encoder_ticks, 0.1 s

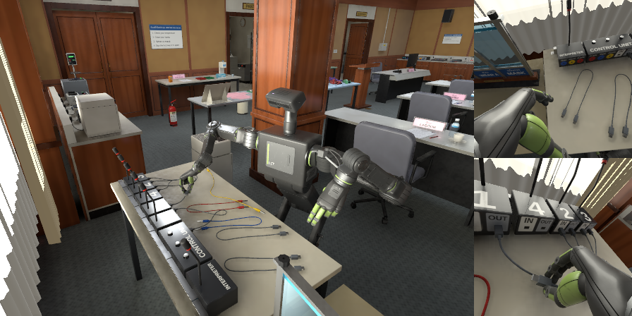R joints 102 98 -123 132 -146 75 -71, 348 -447 839, 14 7 -99, 52 -85 1, 9, tips 15 32 125, 24 57 126, 7 55 126, -10 40 59, -21 40 54. L joints 72 77 -37 106 -78 102 -137, 379 343 1079, -33 -36 -87, -93 -1 35, 96, tips 15 12 123, 23 -106 124, 6 -106 125, -10 -40 66, -21 -39 60. Torso joints 364. Base. Camera 1192 655 1642, -69 -60 -40, -65 76 0
3211,3159,646,3555,390,2904,1245,9,15,32,125,24,57,126,7,55,126,-10,40,59,-21,40,54,2864,2919,1632,3254,1159,3205,485,96,15,12,123,23,-106,124,6,-106,125,-10,-40,66,-21,-39,60,364,0,0,2048

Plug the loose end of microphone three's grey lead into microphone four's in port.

3209,3039,657,3527,460,3065,1461,0,17,52,118,22,48,123,6,46,121,-10,41,58,-21,41,52,2863,2920,1632,3254,1159,3204,484,96,15,12,123,23,-106,124,5,-106,125,-10,-40,66,-21,-39,60,364,0,0,2048
